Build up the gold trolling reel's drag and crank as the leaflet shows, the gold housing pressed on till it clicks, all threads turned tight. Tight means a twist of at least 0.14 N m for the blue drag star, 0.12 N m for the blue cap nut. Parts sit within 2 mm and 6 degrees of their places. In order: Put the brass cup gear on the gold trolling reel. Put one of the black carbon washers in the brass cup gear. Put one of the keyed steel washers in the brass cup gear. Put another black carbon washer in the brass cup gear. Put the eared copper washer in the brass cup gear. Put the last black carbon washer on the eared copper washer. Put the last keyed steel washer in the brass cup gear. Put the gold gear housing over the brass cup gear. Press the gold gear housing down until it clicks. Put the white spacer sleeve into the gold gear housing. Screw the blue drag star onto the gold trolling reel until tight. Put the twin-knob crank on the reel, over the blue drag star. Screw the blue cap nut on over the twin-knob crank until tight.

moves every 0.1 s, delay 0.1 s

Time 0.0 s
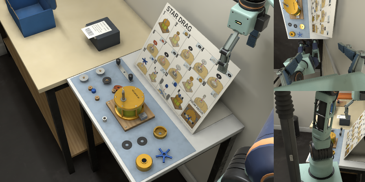C550 R574682433503600497569500572138e584610348

hold
B500501499
B499503496
B499506492
B498510488
B497513484
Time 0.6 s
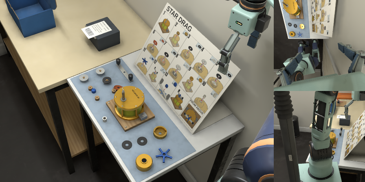C550 R575682432502600497570500572138e584609347

B496516480
B496519476
B496521473
B496524470
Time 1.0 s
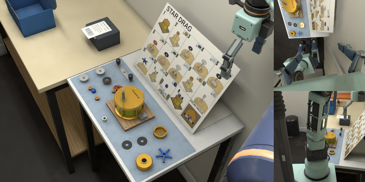C550 R576682426502600497574500567138e580609340

B495527466
B495529463
B494531460
B494533459
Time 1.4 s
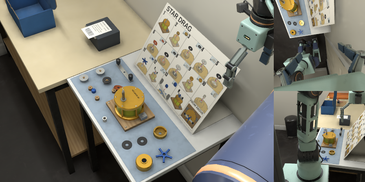C550 R578682416502600497580500560138e573609330

B494535456
B493537454
B493537453
B493539451
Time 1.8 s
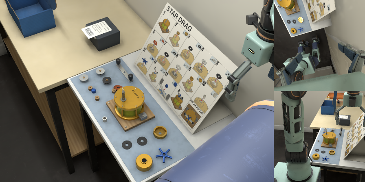C550 R579682402501600497587500549138e563610318

B494539451
B493540450
B493540449
B493540449
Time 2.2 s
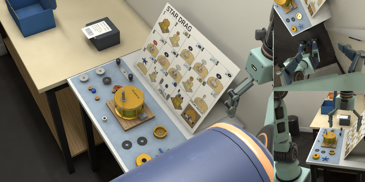C550 R578682387501600496594500535138e550610306

B493540450
B493539451
B493538452
B494537453
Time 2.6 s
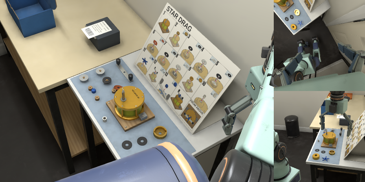C550 R574682372500600496598500521138e534610296

B494536454
B494535456
B494532459
B494530462
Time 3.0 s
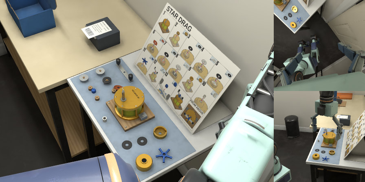C550 R569682358500600496600500507138e519610289

B494528465
B495526468
B496523470
B496520474
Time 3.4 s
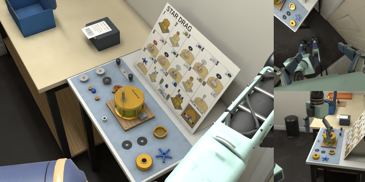C550 R564682348499600496600500496138e506610285

B496517478
B497515482
B498512486
B498508489
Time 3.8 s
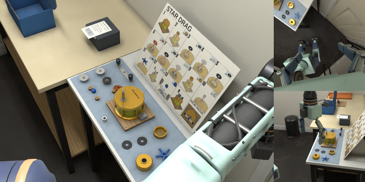C550 R560682342499600496599500489138e498610283

B499505493
hold
B500502499
B500503498
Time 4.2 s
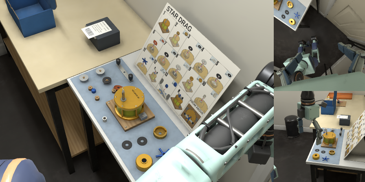C550 R558682341499600496599500487138e496610282

B501506495
B501509492
B501511490
B502514489
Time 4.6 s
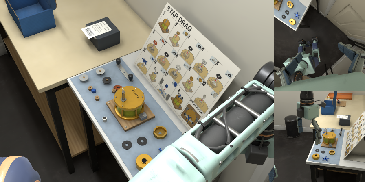C550 R557682340499600496599500486138e493610283

B502516487
B503518485
B503520483
B503523481
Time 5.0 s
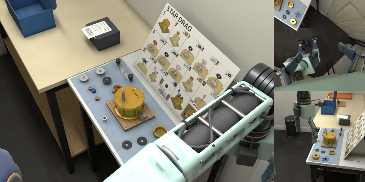C550 R552682339499600496598500482138e487609284

B503524479
B504526477
B504528476
B504530475
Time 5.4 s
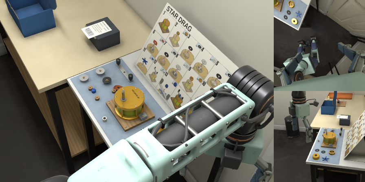C550 R546682338499600496597500476138e476610287

B505532473
B505533472
B505535471
B505536470
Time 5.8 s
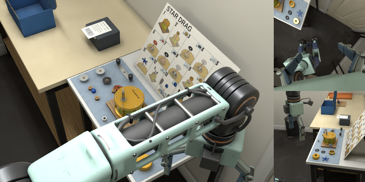C550 R536682337498600497595500468138e463610292

B506536469
B506538468
B506538468
B506538467
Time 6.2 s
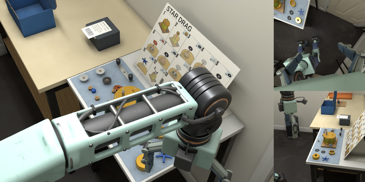C550 R525682337498600497591500459138e448610299

B506539466
B506541465
B506541466
B506541466
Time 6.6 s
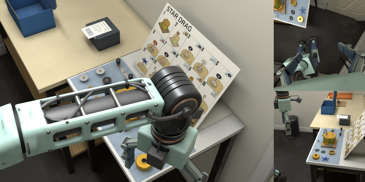C550 R513682337498600497587500450138e433610308

B506540466
B506539466
B506539467
B506539467
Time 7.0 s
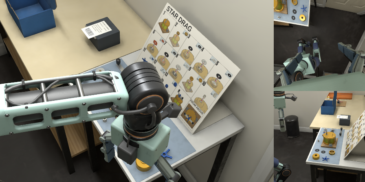C550 R501682339498600497581500441138e418610318

B506538468
B506537468
B505536469
B505535471
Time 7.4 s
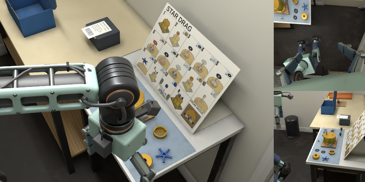C550 R490682343497600497575500434138e406610330

B505534471
B505533472
B505531474
B504529476
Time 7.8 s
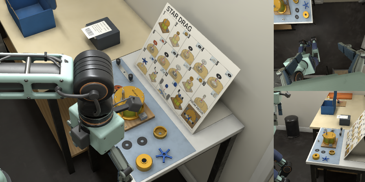C550 R481682346497600498569500427138e395610341

B504527477
B503526478
B503523480
B503521482
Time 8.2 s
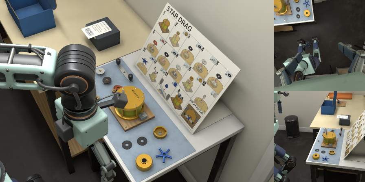C550 R473682350497600498564500423138e387610350

B503519484
B502517486
B502514488
B502512490
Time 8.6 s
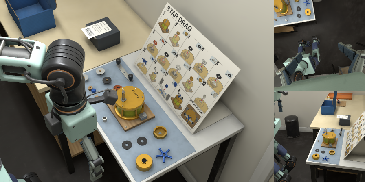C550 R468682353497600498560500420138e382610358

B501510492
B501507494
B501505496
hold
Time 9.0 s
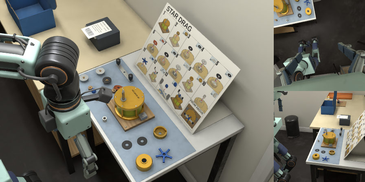C550 R465682355497600498558500418138e380610361

hold
hold
hold
hold
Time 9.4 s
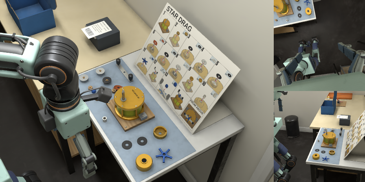C550 R465682355497600498557500418138e380610362

R503503504501500499460
R508508510502500498460
R515516519501500498460
R521524526500499499460
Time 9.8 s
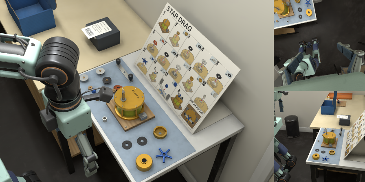C550 R467683357498600499557501418128e381609363

R527531533500499500460
R530536537500499500465
R530537538500499499500
R530538538
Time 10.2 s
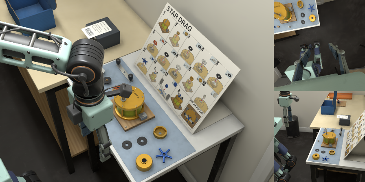C550 R478696370498600499558501419072e393609376

R531539539501499499500
R531538539
R530537537500499499500
R531538538500498499500
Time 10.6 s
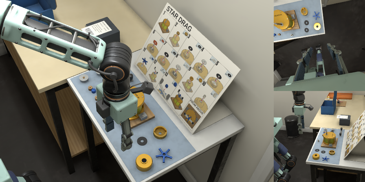C550 R491713386498600499559501420066e409613393

R531539539
R531539538501499499500
R531539538e532529528
R530538537501499499500e530531526
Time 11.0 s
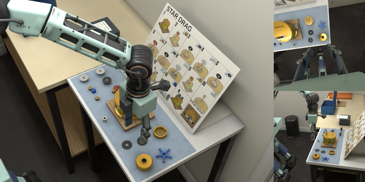C550 R504730403498600499561500421066e425624407

R530539537501498498500e529533523
R530539537
R526537533501499499500
R521532527
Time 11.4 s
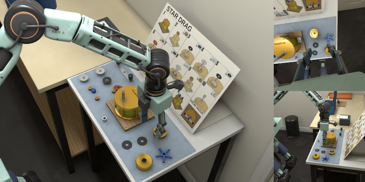C550 R517747418499600499563500422066e438639417

R515523518
R509515511
R504507504
hold
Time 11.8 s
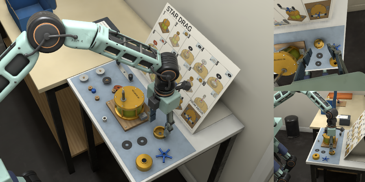C550 R523758427498600499563500422066e445649421

hold
hold
hold
R501501500
R501503501500499501500
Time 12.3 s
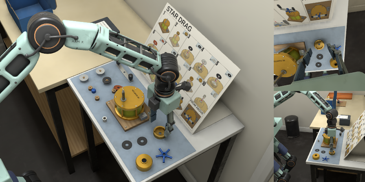C550 R524758427499600500563500422066e445650421

R502506502
R502507502
R501505501
hold
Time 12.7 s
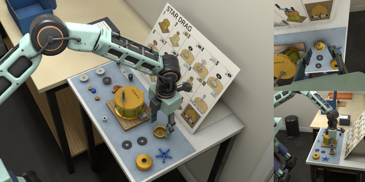C550 R524760428498600500564501423066e447652421

hold
hold
R500503500501500500500
R500506500
R501512500
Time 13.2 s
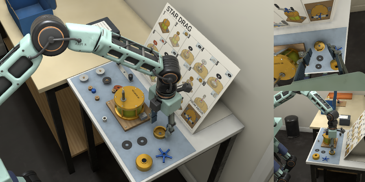C550 R524761428498600500564501423066e447652421

R500515501
R500514500500499500500
R501509499
hold
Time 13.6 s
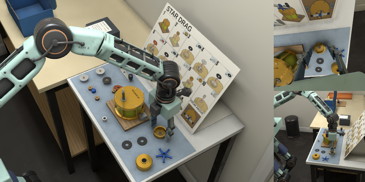C550 R525767428498600500564502423066e449655421

R500501500
R499500500500500500475
hold
R500500500
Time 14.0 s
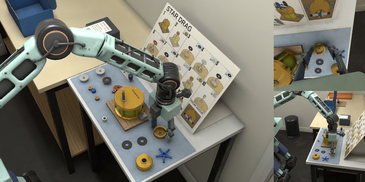C550 R525768428498600501564502423064e449655421

hold
hold
hold
hold
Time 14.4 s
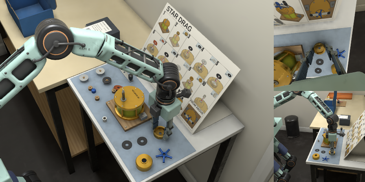C550 R525768428498600501564502423048e449655421

R500500500500500500504
hold
hold
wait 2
R500494500
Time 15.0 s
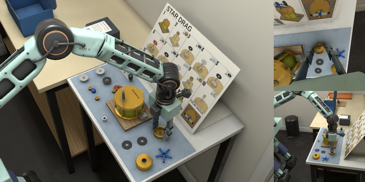C550 R525768428498600501564502423048e449655421

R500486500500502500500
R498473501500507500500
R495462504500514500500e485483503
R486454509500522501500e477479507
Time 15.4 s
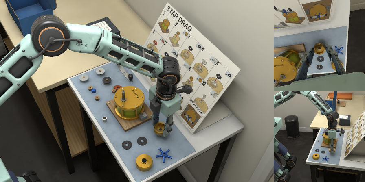C550 R524760428498600501558501419048e447652421

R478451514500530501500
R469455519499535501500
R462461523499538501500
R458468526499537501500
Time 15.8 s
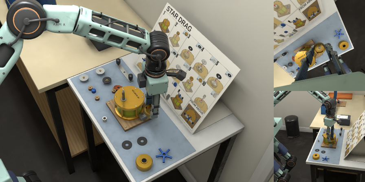C550 R514740435499600501516502401042e434641424

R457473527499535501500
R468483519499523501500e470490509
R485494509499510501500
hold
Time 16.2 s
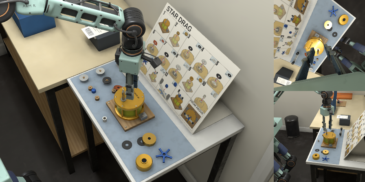C550 R498730444500600501475501403042e417633428

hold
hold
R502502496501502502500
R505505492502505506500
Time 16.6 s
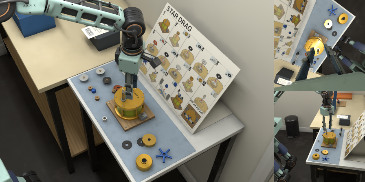C550 R498730444499600501474500404042e417633429

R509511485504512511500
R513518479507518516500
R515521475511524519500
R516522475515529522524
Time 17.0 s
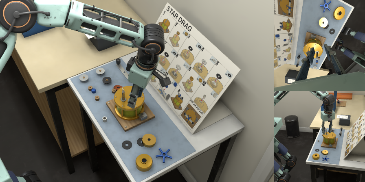C550 R503736437481598511454501411042e429639426

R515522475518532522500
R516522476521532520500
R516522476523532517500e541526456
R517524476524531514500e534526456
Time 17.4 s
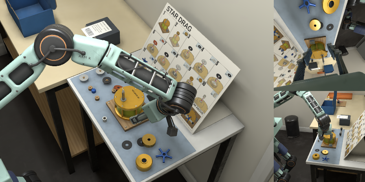C550 R509745426466581549419501442066e452651411

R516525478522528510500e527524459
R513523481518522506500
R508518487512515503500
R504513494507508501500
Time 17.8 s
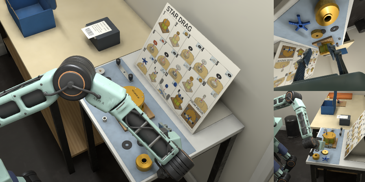C550 R515756417481557580403501476066e465662394

R501507499
R501503500500501500500
hold
hold
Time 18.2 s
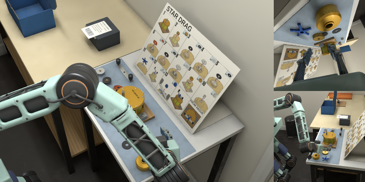C550 R516758417485553583402501481066e467665390

R499503500498500500500
R498506500497500501500
R496510500
R494514501499501500500
